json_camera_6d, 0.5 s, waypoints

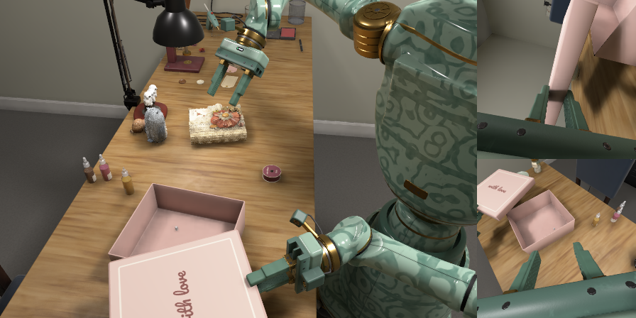R -35 -147 886, -46 89 5, -79 -43 43, 54. L 28 217 669, -92 30 -26, 6 74 67, 24. Camera 746, -1 -76 -65
{"right": {"position": [-0.035, -0.147, 0.886], "rotation": [-0.401, -0.156, -0.903, -0.795, -0.431, 0.427], "gripper": 0.054}, "left": {"position": [0.028, 0.217, 0.669], "rotation": [-0.394, -0.603, 0.693, 0.055, 0.738, 0.673], "gripper": 0.024}}

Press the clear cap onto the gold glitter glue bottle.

{"right": {"position": [-0.081, -0.043, 0.876], "rotation": [-0.666, -0.324, -0.672, -0.482, -0.500, 0.719], "gripper": 0.026}, "left": {"position": [0.029, 0.217, 0.669], "rotation": [-0.394, -0.606, 0.691, 0.047, 0.738, 0.673], "gripper": 0.000}}
